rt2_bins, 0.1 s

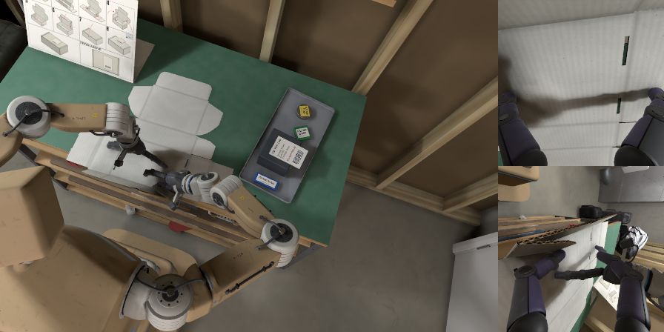R 351 -59 70, 1 82 -57, 1 57 82, 49, tips 0 -33 146, 0 33 146. L 423 45 -4, 0 -1 -100, 1 100 -1, 126, tips 0 102 126, 0 -103 128. Base. Camera 39 -371 1230, 37 3 -93, 32 -94 9

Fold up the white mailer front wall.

0 137 118 131 128 128 128 156 128 128 128 128 128 128 128 128 128 128 128 128 0 128 128 128 128 128 128 128 128 128
